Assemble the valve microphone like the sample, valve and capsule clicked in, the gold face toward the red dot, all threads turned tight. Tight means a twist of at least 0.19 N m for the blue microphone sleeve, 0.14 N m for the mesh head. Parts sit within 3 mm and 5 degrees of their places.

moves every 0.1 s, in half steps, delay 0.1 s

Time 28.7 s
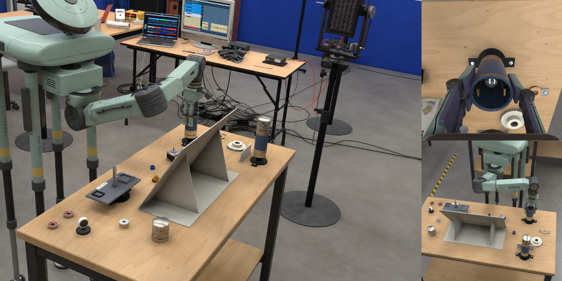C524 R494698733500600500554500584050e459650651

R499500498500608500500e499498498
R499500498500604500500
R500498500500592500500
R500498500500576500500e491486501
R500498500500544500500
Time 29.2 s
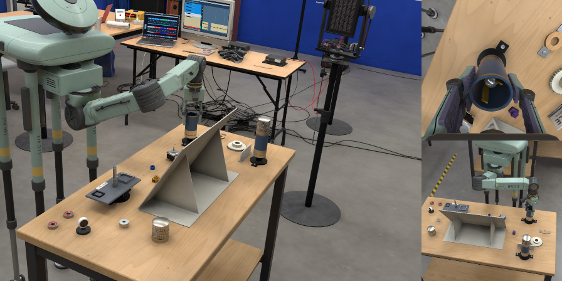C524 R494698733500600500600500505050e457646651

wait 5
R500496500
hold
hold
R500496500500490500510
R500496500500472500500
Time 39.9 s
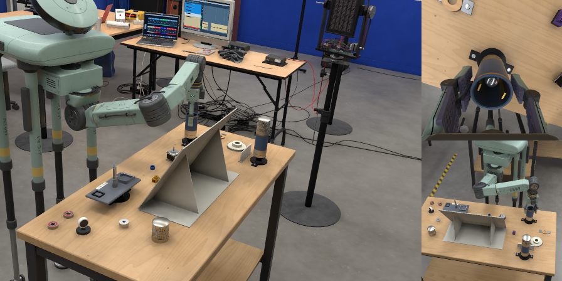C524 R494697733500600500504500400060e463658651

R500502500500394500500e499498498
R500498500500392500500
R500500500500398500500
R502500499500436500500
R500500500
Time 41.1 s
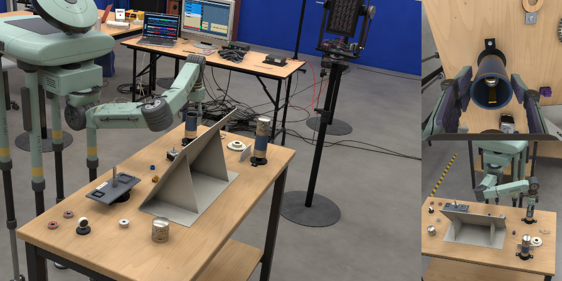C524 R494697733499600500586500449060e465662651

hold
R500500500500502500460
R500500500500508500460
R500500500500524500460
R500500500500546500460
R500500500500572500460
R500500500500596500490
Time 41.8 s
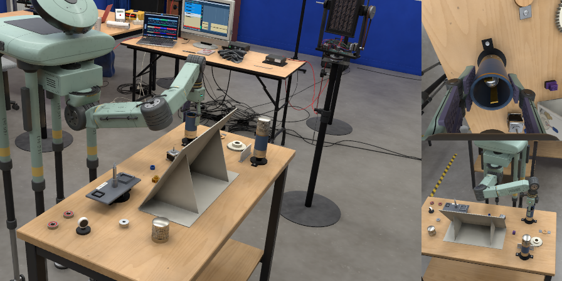C524 R494697733499600500575500434051e465661651

R500500500500606500490
R500500500500608500490
R500500500500606500500e478456500
R500500500500608500500e481460500
R502500499500608500500e494486502
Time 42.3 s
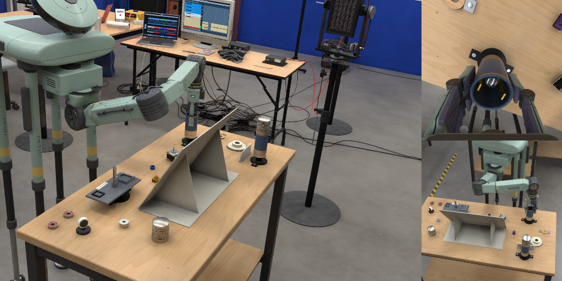C524 R494697733500600500488500401050e460651650

R502500499500606500500e504508499
R500500500500608500500e503504501
R500500500498606501500e501502502
R500500500498610501500e499498503
R500500500498608501500e501500502
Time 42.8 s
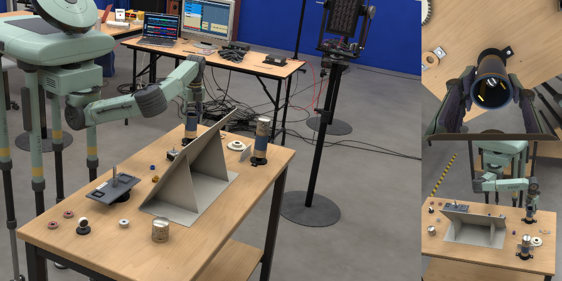C524 R494698733500600501409500459050e459650650

R499500498498606501500e500498500
R499500498500606500500e501500502
R499500498500606500500e500500500
R499500498501606502500e501502502
R499500498501608502500e500500500
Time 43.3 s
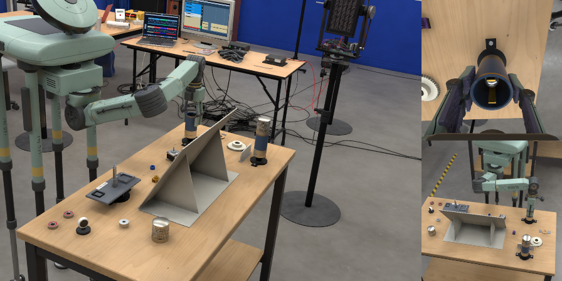C524 R494698733500600500417500556050e459650650

R499500498501608502500e500500500
R499500498501610502500e500498500
R499498498501608502500e500500500
R500498500501606502500e500500500
R500498500501608502500e502504499
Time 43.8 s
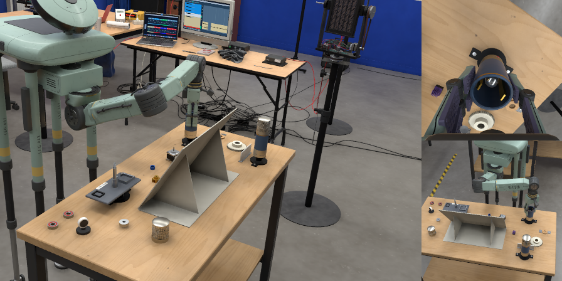C524 R494698733500600500505500600050e459649651

R500498500500610500500e499500498
R500498500500608500500e499502498
R500498500500606500500e497496499
R500498500500606500500
R500498500500596500500e487472502
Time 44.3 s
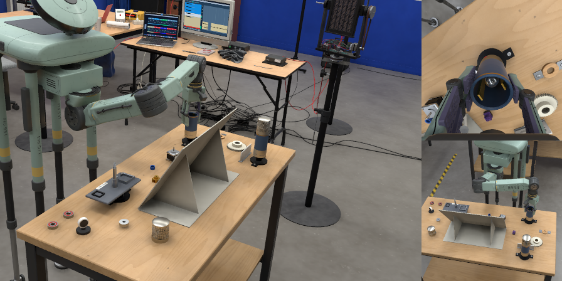C524 R494698733500600500588500548050e459649651

R499498498500580500500e499500498
R498500501500546500500e506514498
R500500500500522500500
hold
hold
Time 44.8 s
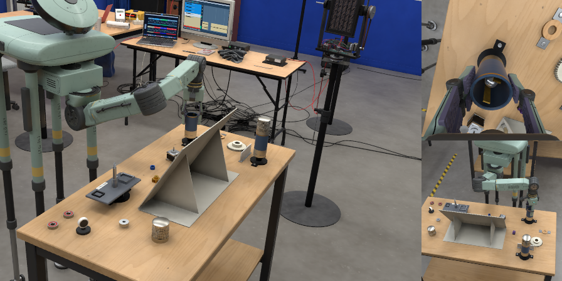C524 R494698733500600500600500495050e459648651

R500498500500504500511
R499492498
R499474498
R500458500
R499446498
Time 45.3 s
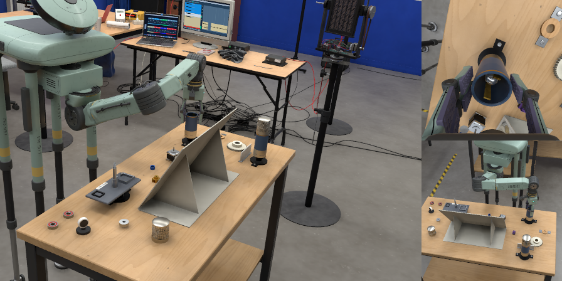C524 R494695732500600500600500493061e458647651

R497446492500496500500
R492456474500490500500e487492487
R485468452500484500500e479504468
R479480428500478500500e467514445
R473488408498470501500e457524430
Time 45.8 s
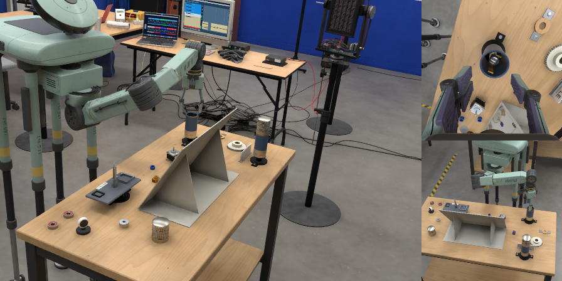C524 R493682727500600501600500500061e454643648

R469496398498468501500e452534424
R469504398500468500500e444534426
R469508398498468501500e426516431
R467508395498466501500e419514436
R467506399498468501500e415510443
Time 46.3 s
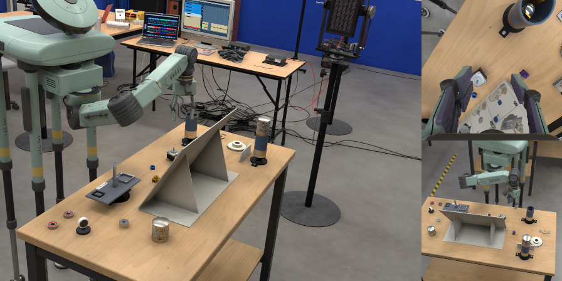C524 R485682700500600501596500530061e438650628

R469508398498468501500e405502450
R469508401498468501500e404500460
R467506399498468501500e403502465
R468506397498468501500e401498474
R469506398500470500500e406500480
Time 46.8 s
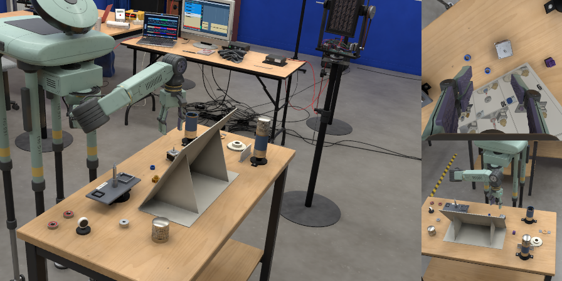C524 R476683672500600500582500558061e413653614

R466506398498470501500e407500487
R466508398498468501500e410496494
R466510398498468501500e416498500
R467510402498468501500e424496504
R466510400498468501500e433504503
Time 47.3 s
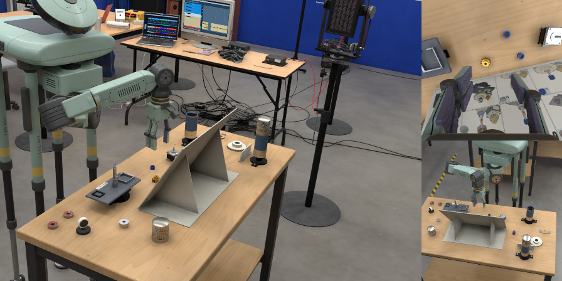C524 R467686643500600501561500579061e387653611

R467510399500470500500e439502506
R466512398500470500500e450510504
R467510399497470499500e458506506
R467512402497470499500e461506506
R464512402498468501500e469510504
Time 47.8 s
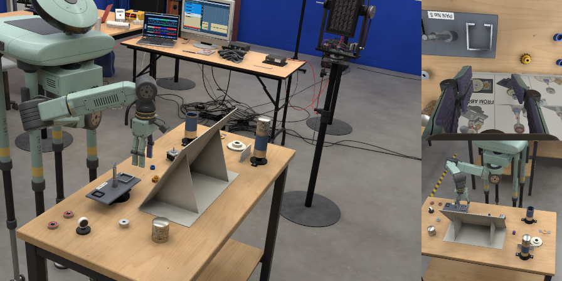C524 R458689615500600501536499593061e372655612

R462514403500466500500e472498509
R461516404500466500500e474502508
R457516406497462499500e479514502
R452518409497456499500e477504505
R445520412497450499500e476504506
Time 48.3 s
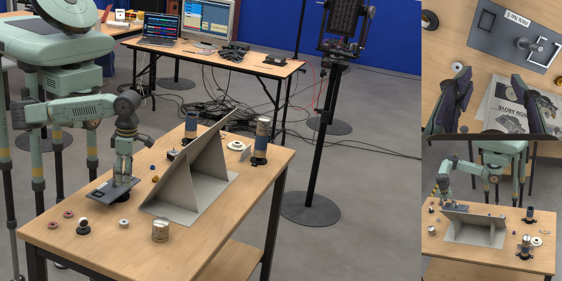C524 R447692589500600501504499600061e364657613

R441520417497446499500
R437526422498440501500e478514503
R433530424498438501500e477502508
R437530434498442501500
R447530444500450500500
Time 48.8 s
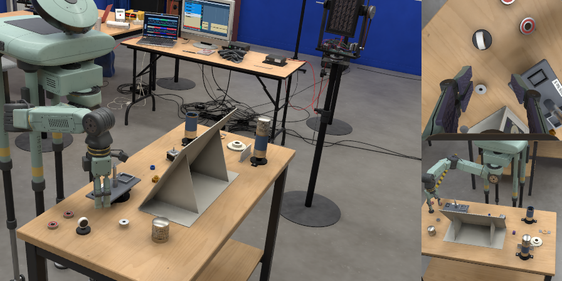C524 R430699566500600501453499588061e357659615

R466524463500464500500
R476516475498476501500
R490508488
hold
hold
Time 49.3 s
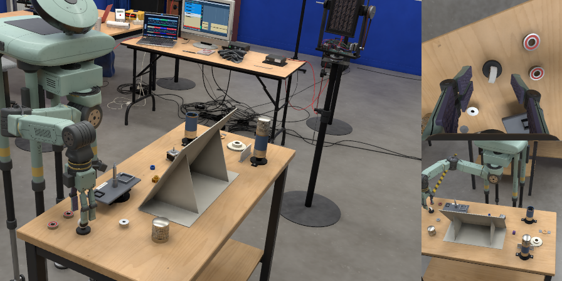C524 R421705556500600501429499570061e355663614

hold
R503506505500508500482
R504516509500516500500
R503532508500520500500
R502546503499520498500
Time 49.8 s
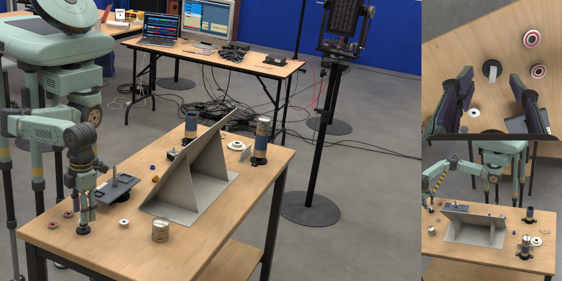C524 R421706556499600500432499573057e355664614

R500542500500514500500
R500528500500508500500
R501512502
hold
hold
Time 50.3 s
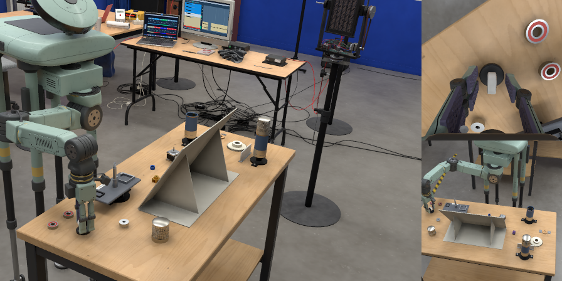C524 R422715557500600500442500582043e353668614

R500500500500500500460
R500500500500500500460
R500500500500500500460
R500500500500500500462
hold
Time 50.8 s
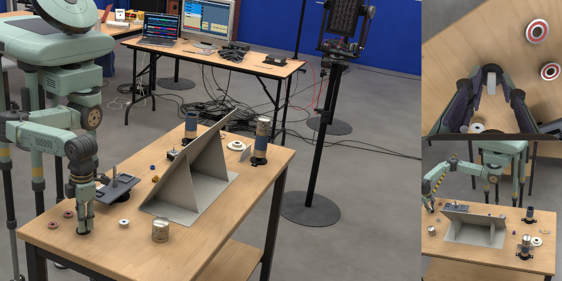C524 R421715557500600500442500582026e353668614

hold
hold
hold
hold
hold
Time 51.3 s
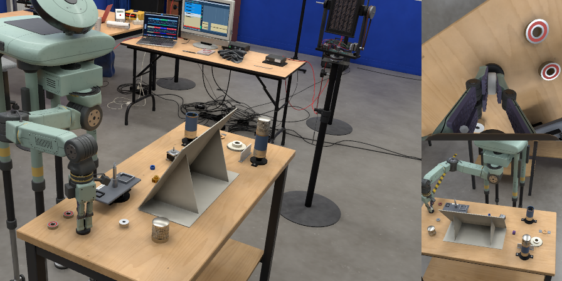C524 R421715557500600500442500582011e353668614

R500496500
R501480502
R506458506
R520436520500498500500
R535424539500494500500
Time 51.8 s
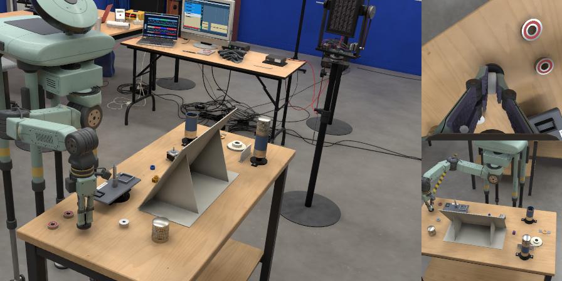C524 R422709558500600500442500582011e353666614

R546428556500492500500
R554442567500492500500
R559458576503492501500
R560468580503492501500
R556474585502492499500
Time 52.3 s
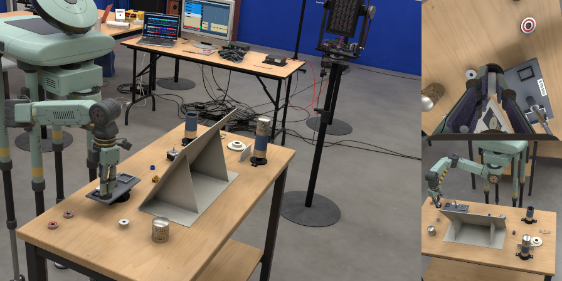C524 R437693576500600500436500577011e358656615

R553480587502492499500
R552486590502492499500
R550488591502492499500
R548490595502492499500
R544490596502494499500
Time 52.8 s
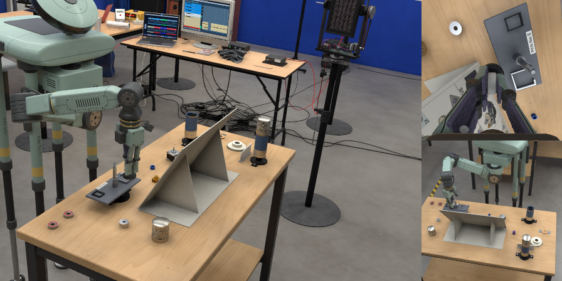C524 R451688601500600499431500572011e364651615

R542492597503494501500
R540490601501492502500
R537490600500492500500
R535490597502492499500
R533488601502492499500e552498492
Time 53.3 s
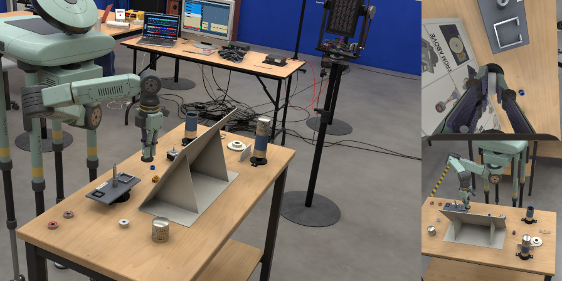C524 R461685628499600499426500567011e373645616

R533488601502492499500e558502490
R531488599502492499500e559490499
R531488599503492501500e573500498
R530490597503494501500e578498502
R531490599502494499500e584498507
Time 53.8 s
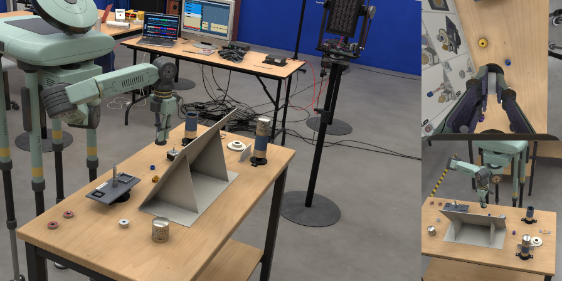C524 R470682656499600500421500561011e390643615

R533490601500492500500e591500512
R533492598500492500500e588492521
R534490600502492499500e597500527
R533490598502492499500e591498533
R534490600502492499500e595498543
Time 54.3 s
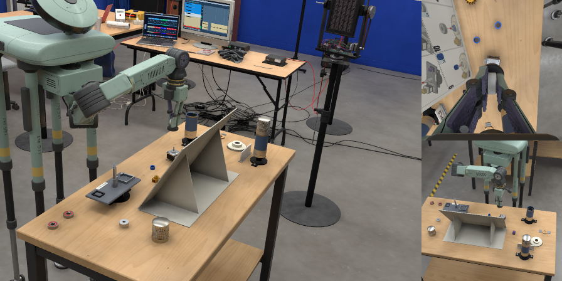C524 R479679684500600500417500555011e415642620

R531488599502492499500e594502548
R533488601502492499500e591498558
R533490598502494499500e589506563
R534494602502492499500e586506568
R533502598499492498500e569496572
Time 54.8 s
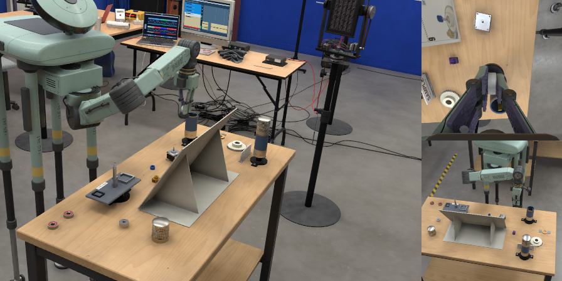C524 R488676711499600500413499549011e441642635

R529510588499492498500
R524516573502494499500
R518516553503496498500
R512514533
R505508516
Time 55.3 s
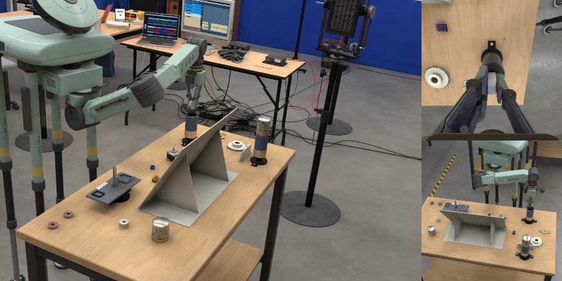C524 R494680732500600500410500544011e456641652

R502502503500498500500
hold
R499500498500500500500
hold
R500504500
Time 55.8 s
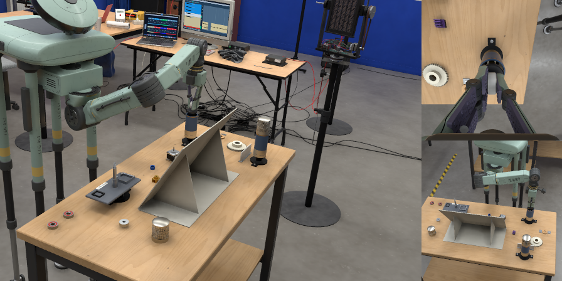C524 R494680733500600500410500543011e457641654

R500512500
R500520500
R500524500
R500526500
R500528500
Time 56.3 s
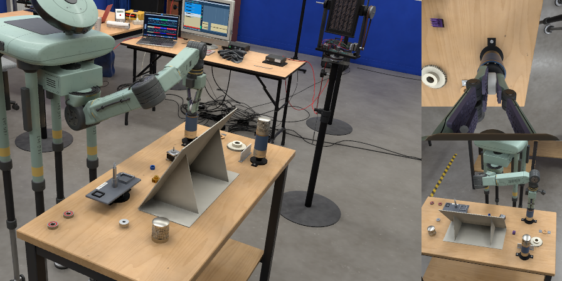C524 R494684733500600500410500544011e457643653

R500530500
R500526500
R500518500
R500508500
R500500500
R500492500
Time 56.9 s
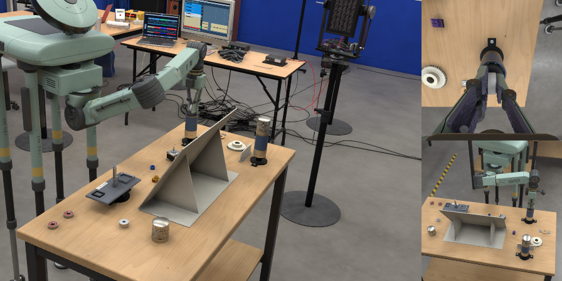C524 R494684733500600500410500544011e457643653

hold
hold
R500494500500500500540
R500496500500500500540
R500496500500500500540
R500496500500500500540
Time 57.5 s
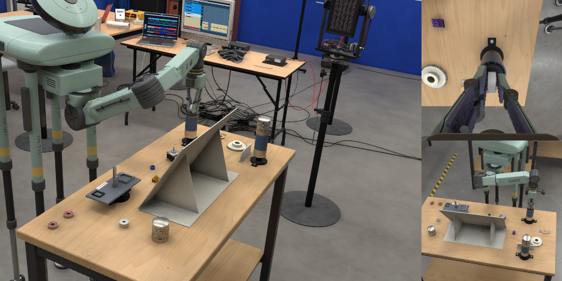C524 R494683733500600500410500544019e457642653

R500476500500500500540
R498454497500500500540
R494446487500498500536
R490448471500496500500
R482452443500494500500
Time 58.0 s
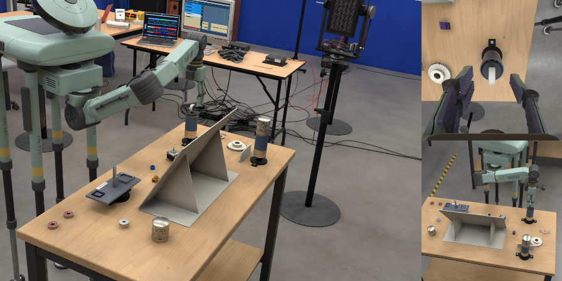C524 R494673731500600500410500543062e455639654

R474458417498492501500
R470466403498490501500
R467476399499488503500
R467484399499488503500
R466486398498490501500
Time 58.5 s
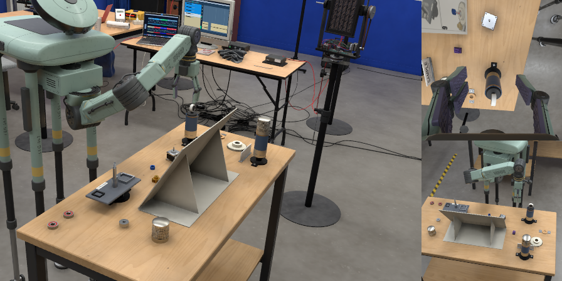C524 R486664707500600501406500534076e444640639

R466490398498490501500e437518441
R466492398498488501500e420504447
R465494396498488501500e406496452
R466494398498488501500e405494462
R468498397498488501500e406496466
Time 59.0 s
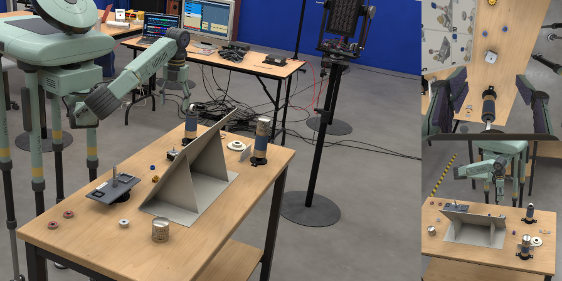C524 R477661678501600500403500524076e424643623

R466502398498488501500e408500472
R466506398498490501500e412502479
R467508399498490501500e418504484
R469510398500490500500e423506488
R469514398500490500500e430510491
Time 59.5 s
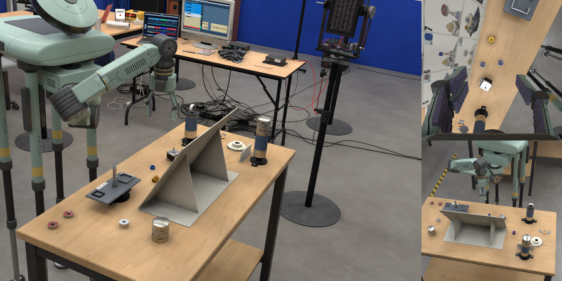C524 R468662650500600500401500513076e398644615

R469516401498490501500e439512495
R469520401498490501500e445514496
R470524403498490501500e450516497
R469526401498490501500e449506502
R467528399498488501500e448498508
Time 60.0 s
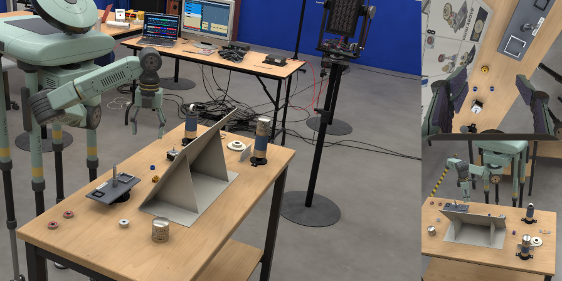C524 R459668622500600501400500504076e381648613

R469528401499488498500e453492512
R472530403499488498500e467504505
R473532401497488499500
R481536402498486501500e492516496
R488540402498484501500e502504499
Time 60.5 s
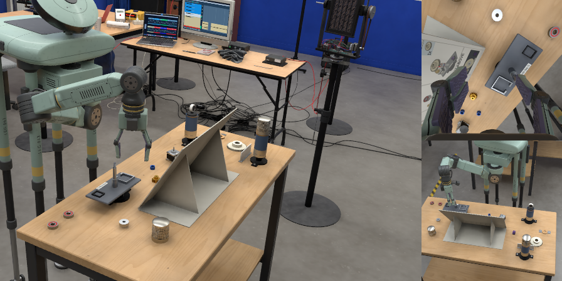C524 R451676594500600501400500492076e371650614

R504542404497484499500e521512491
R520546406497482499500
R544548418497480499500
R565548428497478499500
R581546442497474499500
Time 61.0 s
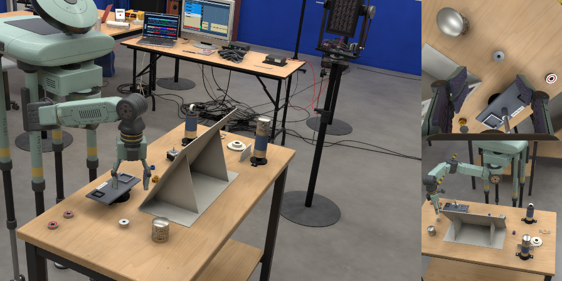C524 R456688569500600501403500475076e379655611

R587546450497472499500
R580542457497470499500
R568536465497468499500
R551526476497474499500
R537516483497480499500
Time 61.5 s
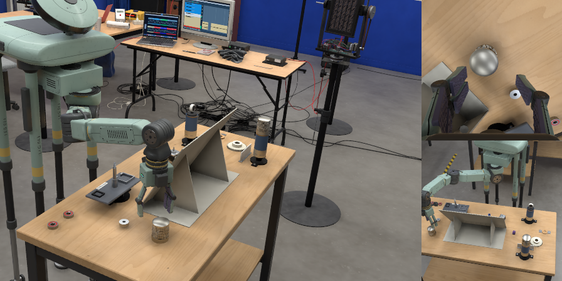C524 R476700557499600501414500449076e405661609

R521508491
hold
R503500501499500498500
R501500502
hold
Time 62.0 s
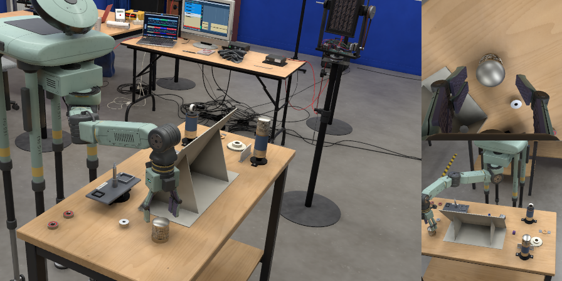C524 R479701555500600500417500444076e412663611

hold
R502506499500500500497
R504518499
R504542499
R502558499
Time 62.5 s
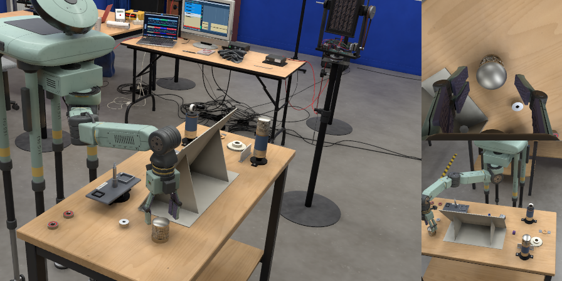C524 R480704555500600500417500444073e411663610

R499554498
R500536500
R500518500
hold
hold
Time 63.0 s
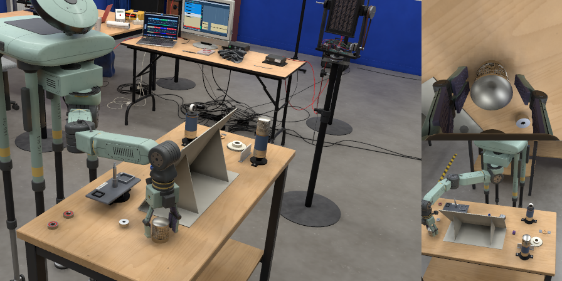C524 R480714555500600500417500444073e409669608

hold
R500500500500500500460
R501500502500500500460
R501500502500500500460
R500500500500500500460
R499500498500500500460
R500500500500500500460
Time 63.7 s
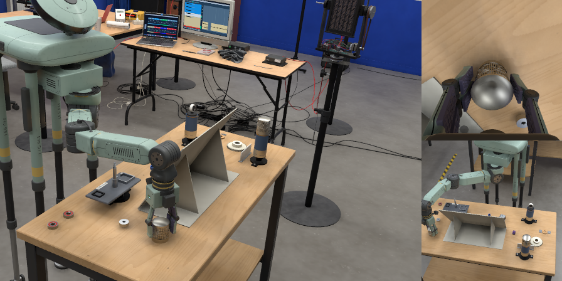C524 R480714555500600500417500444054e409669608

R500500500500500500490
R500500500500500500490
R500500500500500500490
hold
R498490501
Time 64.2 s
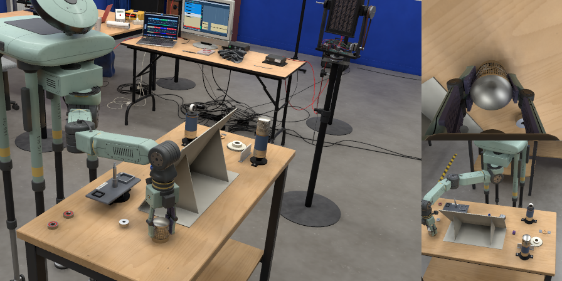C524 R480714555500600500417500444049e409669608

R497474502
R483456511500494500500
R457442526500486500500
R432442538500482500500
R414452547502480499500
